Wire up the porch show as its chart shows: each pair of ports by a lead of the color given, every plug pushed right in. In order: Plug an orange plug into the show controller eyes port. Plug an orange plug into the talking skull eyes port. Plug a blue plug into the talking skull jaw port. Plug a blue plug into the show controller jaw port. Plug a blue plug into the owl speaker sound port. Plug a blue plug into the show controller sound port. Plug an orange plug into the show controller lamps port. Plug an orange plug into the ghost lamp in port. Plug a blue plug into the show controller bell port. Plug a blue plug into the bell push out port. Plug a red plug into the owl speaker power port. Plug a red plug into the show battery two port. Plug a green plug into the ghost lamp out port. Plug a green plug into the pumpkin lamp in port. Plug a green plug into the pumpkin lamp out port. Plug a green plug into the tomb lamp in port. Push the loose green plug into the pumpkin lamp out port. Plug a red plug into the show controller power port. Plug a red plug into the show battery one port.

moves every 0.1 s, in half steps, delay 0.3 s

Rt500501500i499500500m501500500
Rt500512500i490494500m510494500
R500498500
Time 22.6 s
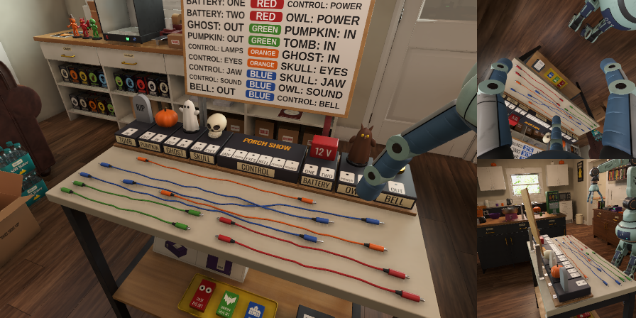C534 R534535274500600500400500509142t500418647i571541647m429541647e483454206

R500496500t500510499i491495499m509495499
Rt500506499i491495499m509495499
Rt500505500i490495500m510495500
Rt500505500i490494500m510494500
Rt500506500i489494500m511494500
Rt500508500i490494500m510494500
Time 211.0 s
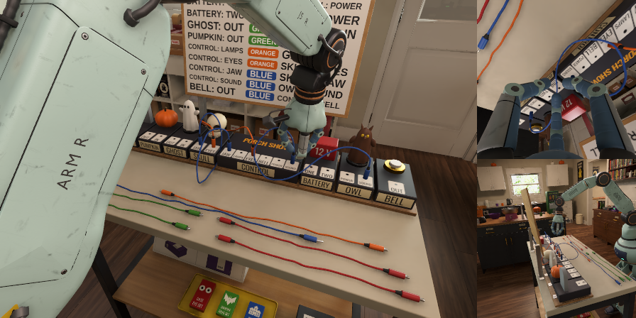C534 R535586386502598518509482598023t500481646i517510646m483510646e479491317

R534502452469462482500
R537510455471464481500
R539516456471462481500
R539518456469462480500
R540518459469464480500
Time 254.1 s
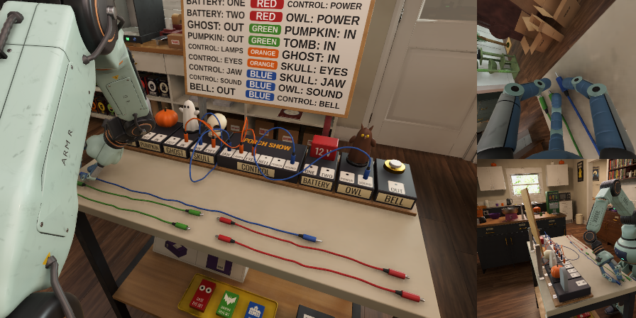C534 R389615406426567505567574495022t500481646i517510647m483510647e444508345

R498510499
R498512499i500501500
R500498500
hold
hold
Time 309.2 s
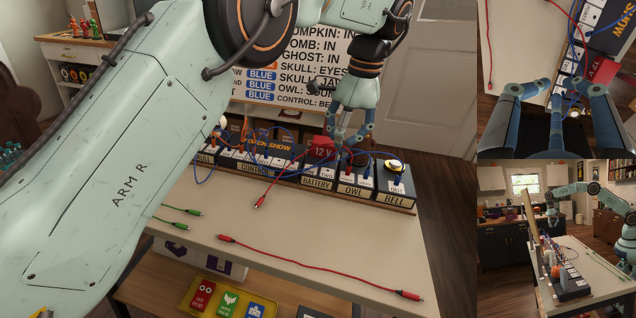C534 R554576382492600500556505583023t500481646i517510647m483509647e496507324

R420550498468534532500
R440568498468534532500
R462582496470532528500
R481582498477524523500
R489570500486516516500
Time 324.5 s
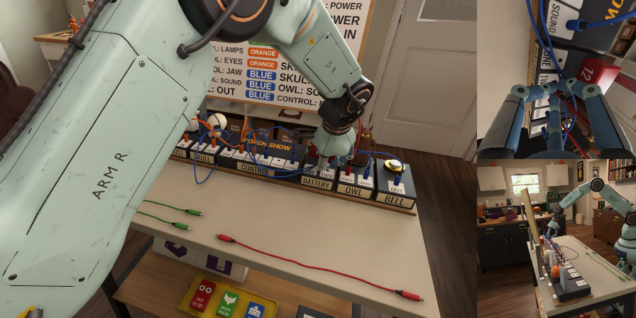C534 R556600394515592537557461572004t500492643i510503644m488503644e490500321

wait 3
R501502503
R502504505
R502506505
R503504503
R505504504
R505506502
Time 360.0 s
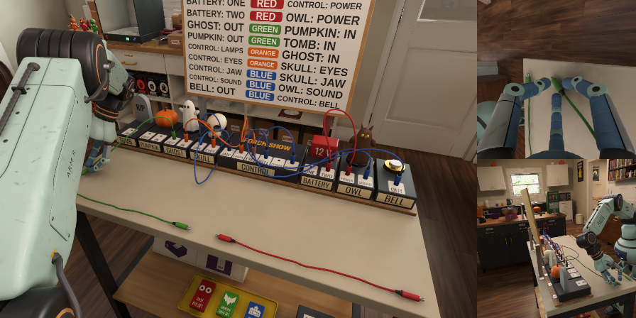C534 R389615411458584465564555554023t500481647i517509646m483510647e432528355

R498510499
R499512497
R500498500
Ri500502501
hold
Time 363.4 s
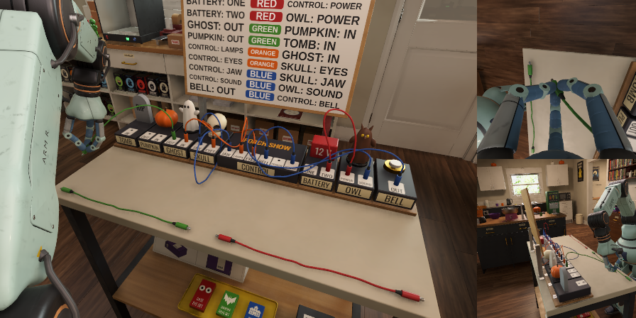C534 R394597412480597485569524568006t500491643i511504644m489504644e431508343

R580490533540490463500i479494487
R574498539538490462500
R567510547535490465500
R553526554530492472500t500507496m522494487
R541534555521494481500i478494487
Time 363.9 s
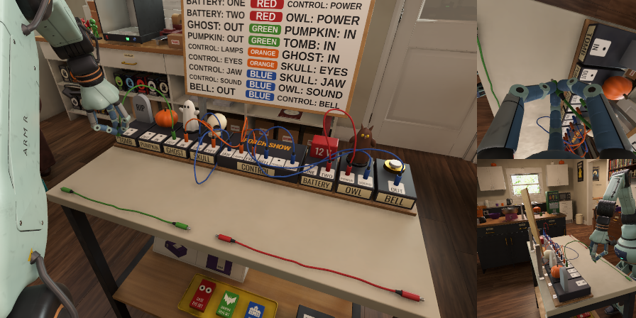C534 R416590421513597521562476575005t500491643i511504644m489504644e434496332

R531534553i478494486
R526528544503500497500
R519522532
R513514521
R505508509
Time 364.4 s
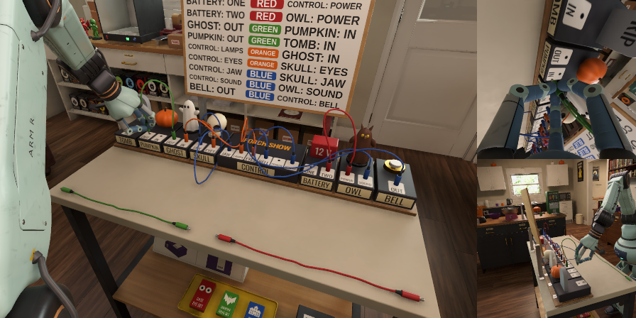C534 R430595435530585542549448570005t500491643i511505644m489504644e435500337

hold
Rm522495486
hold
hold
Rm523494486
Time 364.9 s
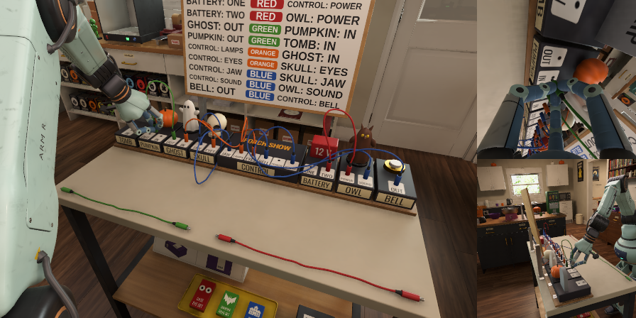C534 R433599440531585543549447569005t500491643i511505644m489504644e435504340

Rt500506496i477494485
Rt500506497
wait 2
R501502503
R502504505499500502500
R504506506498500504500m523495486
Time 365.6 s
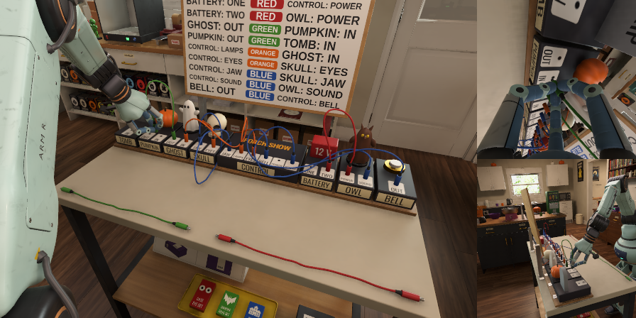C534 R433599440531585543549447569006t500491643i511505644m489504644e435504340

R506506507498500504500
R507508505497500503500t500505497
R507508505
R507506505499500502500i476494485
R507506503
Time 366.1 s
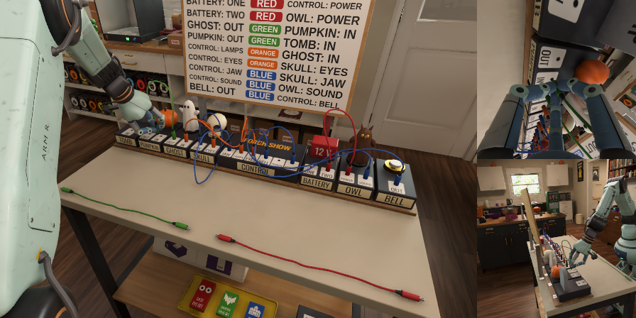C534 R434600441529586542550449570006t500491643i511505644m489504644e435505341

R506506501
R501506498m524495485
R498506499t500504498i476494484
R498506499m523495486
R500506500
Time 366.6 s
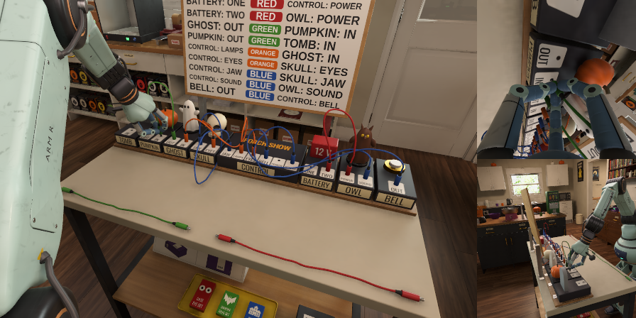C534 R435602442528587541551450570005t500491642i511505644m489504644e436506343

R500508500
Ri476494485
Ri477494485
Rm523496486
Rt500503499
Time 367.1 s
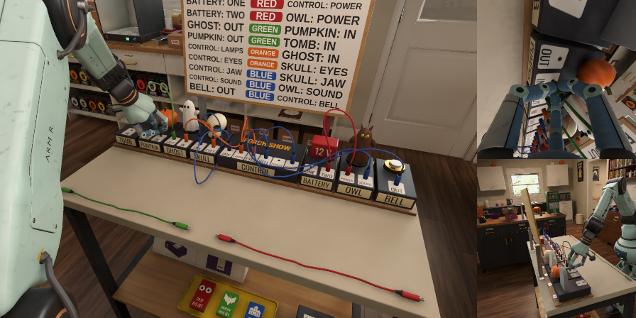C534 R435602442528587541551450570005t500492642i511505644m489505644e436506343

Ri476494485
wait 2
R499506502
hold
R497508501i476494484
R498510499
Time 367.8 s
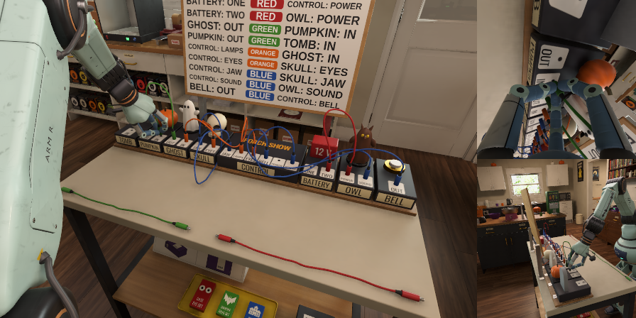C534 R435602442528587541551450570005t500492643i511505644m489505644e436506343

Rt500502499
R500510500i476495485
hold
hold
R499508502
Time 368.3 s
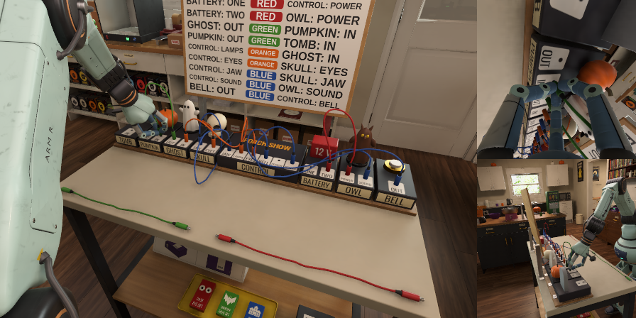C534 R435603442528587541551450570005t500492643i511505644m489505644e436506343

hold
hold
hold
R499504502t500501500i481495489m518496491
R497502501i493498497m506499497
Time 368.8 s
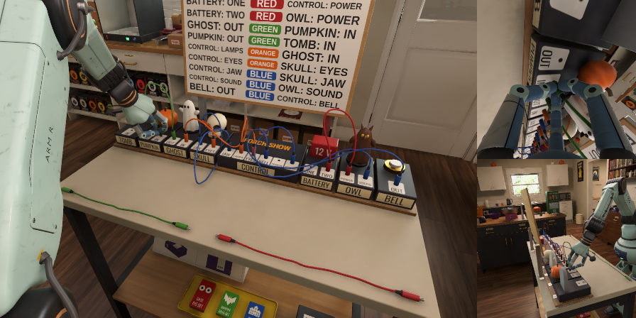C534 R435603442528587541551450570005t500492643i511506644m489505644e436507343

R497500501t500499500i501501500m499501500
R500498500497498501500t500498500i501501500m499501500
R502490501491494505500
R503484503483492508500
R503482503480490511500
R503482503477488512500i499500499
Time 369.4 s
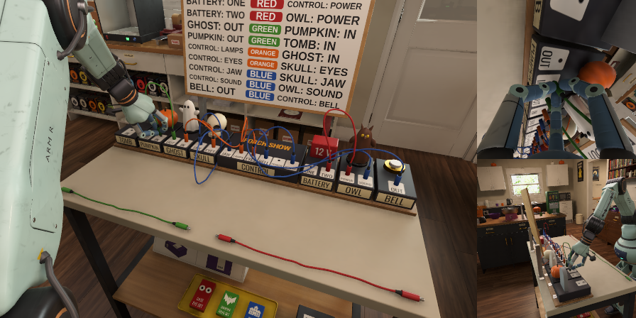C534 R435602442527588540550452572010t500490643i513506645m487506644e436507343

R503482503477488512500
R505482504479488513500m501499500
R506486507482488512500t500496501i502501501m499501501
R509490510483490508500t500494503i503502502m497502502
R506496507489494504500t500494503i503502502
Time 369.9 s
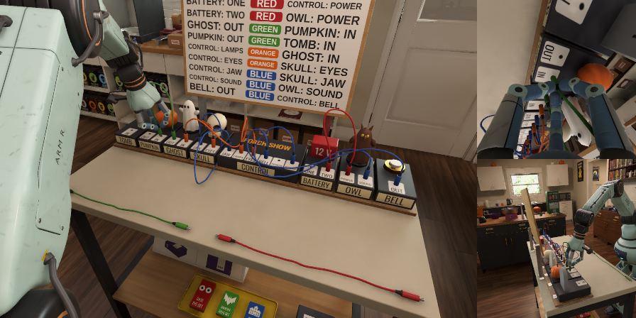C534 R435598442514596524546472584010t500490643i512506644m487507644e439510346

Rt500496502i502502502
Rt500497501m498501501
hold
hold
Ri501500500
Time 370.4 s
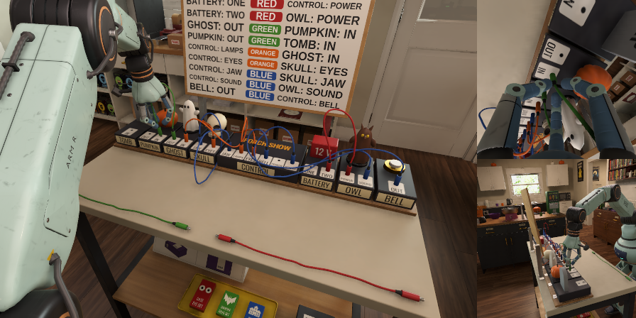C534 R436596443508598515542483589019t500483646i515509646m485508646e441515350

Rm500501500
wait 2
R495500498
R490500498t500505500i495498500m504497500
R492502499
Rt500505500i495497500m504497500
Rt500505500i495497500m504498500
R501502498t500505500i495497500m504498500
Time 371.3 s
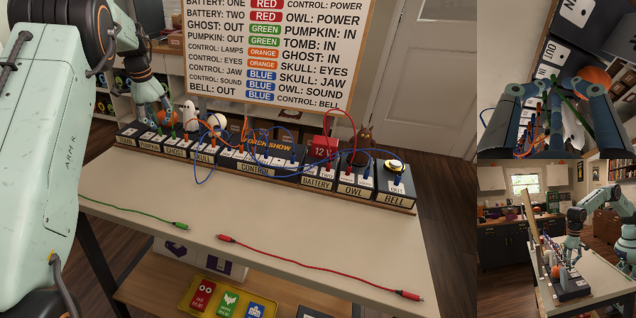C534 R435596443508598516542483589020t500482647i516509647m485509647e440515349

R501504498t500505500i495497500m505498500
R503504499t500505500i495497500m505497500
R505508498t500500499i494497500m500499500
R505512498t500504498i494497497m505497497
R503516497t500508496i490494493m510494494
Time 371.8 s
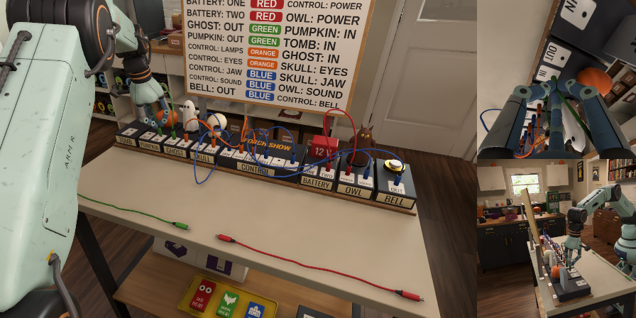C534 R435596443508598516542482589004t500491647i508505647m491506647e440515349

R501518498t500511495i487492490m514492492
R501522498i487492491
R499524497
R499528497i487492492
R501526498
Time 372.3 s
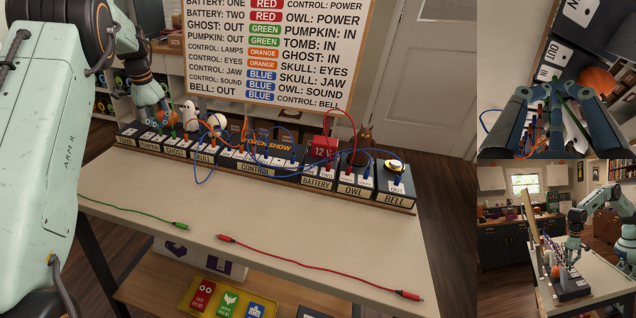C534 R435597442508598516542482589001t500493646i507504647m491506647e441514349

R501524498497500501500
hold
hold
R500514500t500507497i489492493m511492494
R500506500t500499499i497497496m504496497
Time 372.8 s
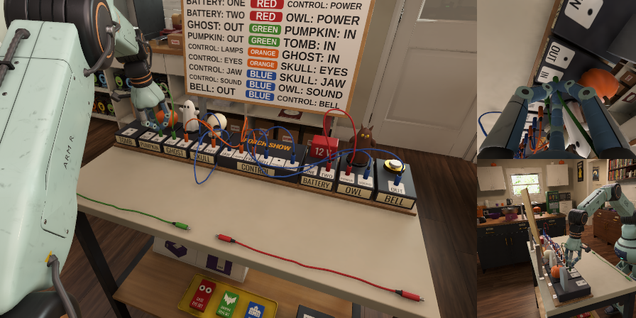C534 R435599442508598517542482589001t500494646i507505647m491506647e441514349

R500500500t500491500i506503499m495501499
R498494499t500488501i509505500m492503500
R495488491t500489501i510505500m492504500
R492484483t500495501i506503501m495503501
R487480470t500499500i502501500m498501500
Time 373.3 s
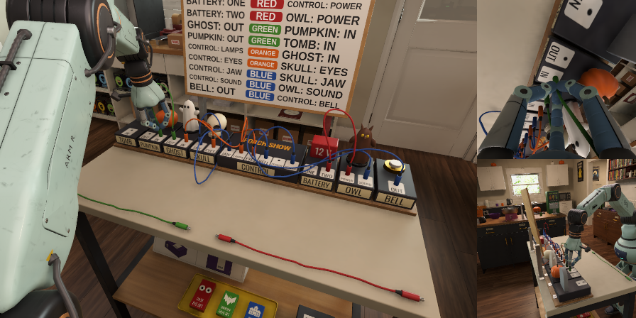C534 R435598442508598516542483589005t500491646i508505646m491506646e441515349

R479476458
R475464447
R476456441
R486450437
R500450436496498498500
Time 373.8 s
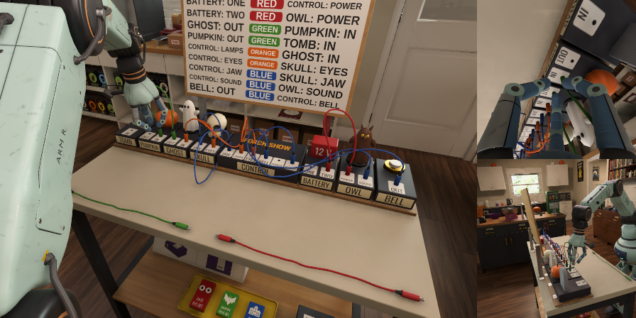C534 R432594436508598516542483589023t500481647i517510647m483510646e440507344

R509458436486484496500
R515470437475468491500
R524486436470460489500
R528500436468458488500
R532506438468458488500
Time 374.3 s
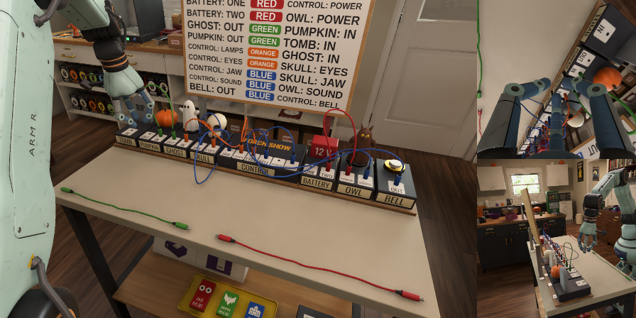C534 R429581419508599513537485592023t500481647i517510647m483510646e441493330

R534512438466458487500
R535514437466458487500
R532514438469458486500
R533514436469458486500
R532514438468458488500
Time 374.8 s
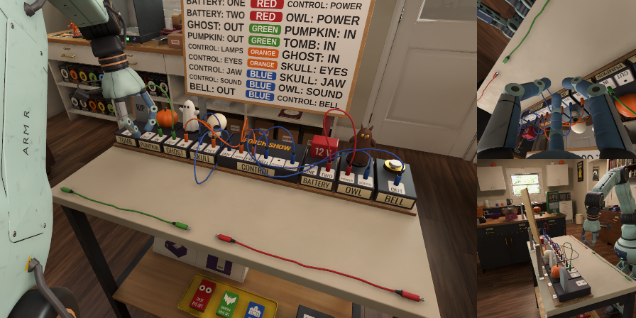C534 R437581400518598490499511599023t500481647i517510647m483510646e442490327

R534514438468458488500
R535516437469458486500
R532518438471458487500
R529522439468458488500
R527532444468458488500
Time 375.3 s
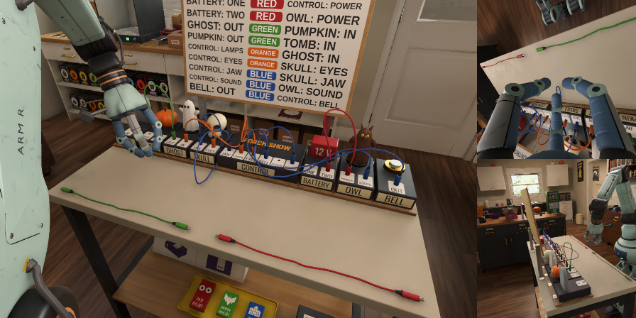C534 R447584382536589473464540584023t500481647i517510647m483510646e442488324

R524546451471460487500
R516560463471460487500
R509568475470460489500
R505568483480472491500
R504564486491486496500
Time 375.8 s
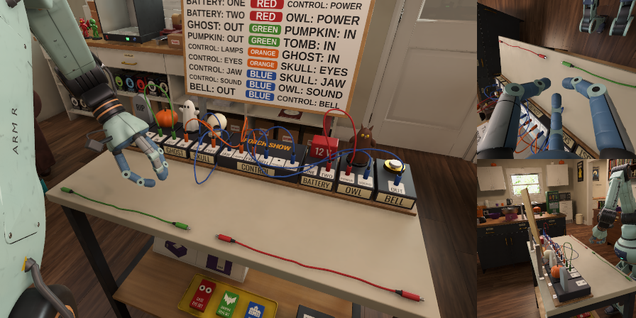C534 R455592366558575468443565550023t500481647i517510647m483510646e440488324

R504552491
R502538495
R502520496500500500500
hold
hold
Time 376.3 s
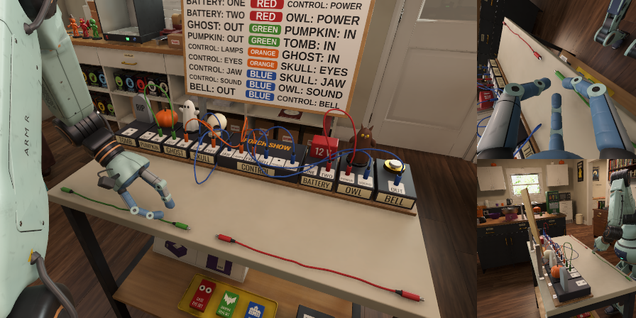C534 R457609361569567471439575526023t500481647i517510647m483510646e435497334

R500500500
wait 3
R503500499
R505502498500498500500
R508502497
R511502496
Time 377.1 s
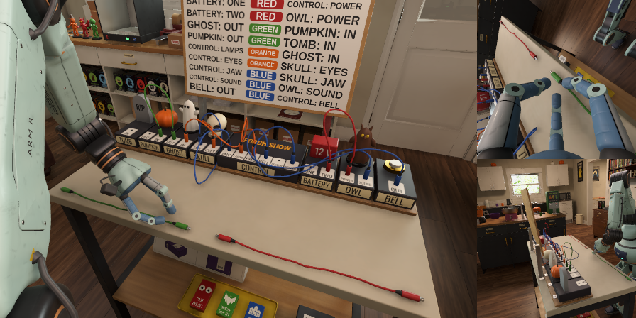C534 R457611361569567471439575526023t500481647i517510647m483510646e434498335

R511504496500498500500
R511504496
R511502496500498500500
R511502496
R511504496
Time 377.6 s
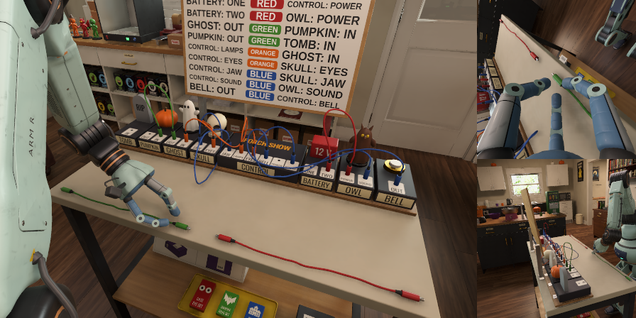C534 R460612360569566472438575525023t500481647i517510647m483510646e435498335

R511504496500498500500
R510504498
R508504497
R506506496
R505510498
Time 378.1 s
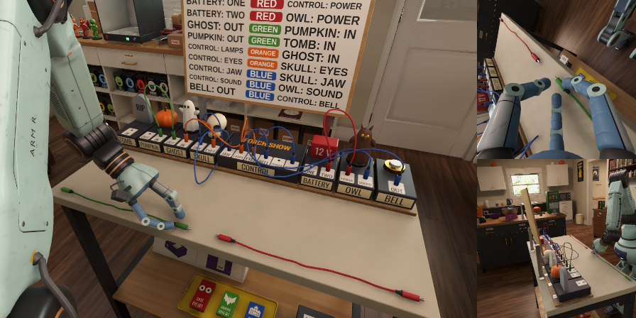C534 R463613359569567473438575524023t500481647i517510647m483510646e437497334

R504510500
R503510499
R501512498
R500512500
R502512501
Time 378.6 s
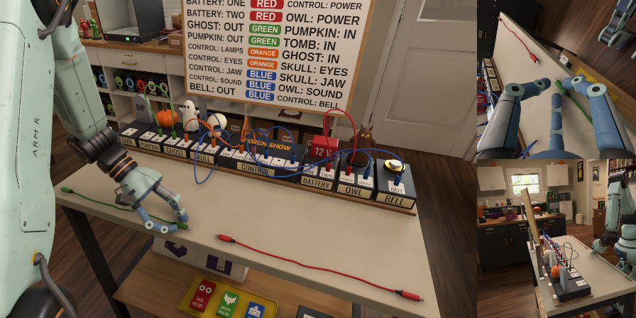C534 R464615358570566473438575524023t500481647i517510647m483510646e437498335

R500498500m500501501
Ri500504501
Rm500502501
hold
hold
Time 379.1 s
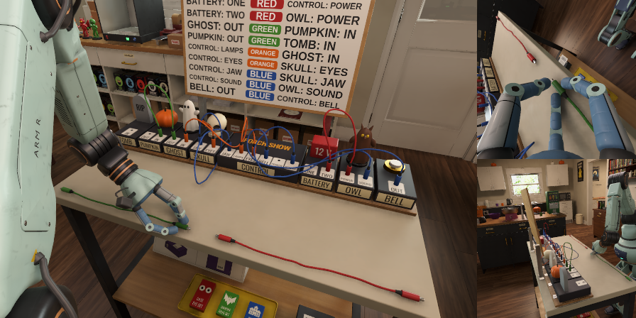C534 R464616358569567473438575524022t500481647i516509646m483509646e437499336

hold
Rt500501499i499500500m502500499
R502502501t500505498i494497498m507496497
Rt500510496i488493494m513493494
Rt500514494i483490490m517490490
Rt500510495i487493492m513493492
Rt500492504i503505503m496505503
Rt500493504i499503501m501503501
R500504500t500501500i491498496m509498496
